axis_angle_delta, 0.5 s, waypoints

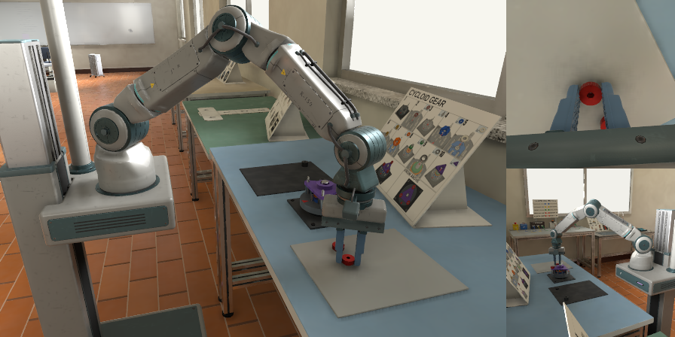R 486 -424 22, -1 0 -100, -87 50 0, 24. Base. Camera 150 -956 441, 24 90 -36, 96 -26 -1

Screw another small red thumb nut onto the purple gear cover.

position: 0.4 3.6 6.0; rotation: 0.01 -0.01 1.00 21.9; gripper: 0.0
